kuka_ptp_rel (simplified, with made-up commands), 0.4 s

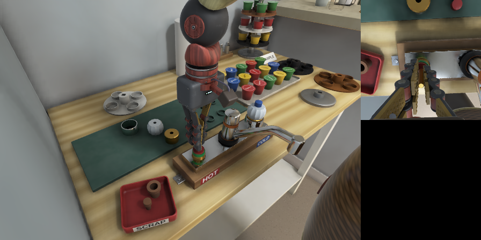R joints -25 10 41 102 0 26 25, 453 195 108, 0 0 -100, -2 -100 0, 7. Torso joints 414. Camera 174 451 471, 63 -46 -62, -60 -80 -2

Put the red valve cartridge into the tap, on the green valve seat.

PTP_REL {A1 -0.08, A2 0.12, A3 -0.09, A4 -0.10, A5 -0.32, A6 0.32, A7 0.38}
GRIP(25.9)
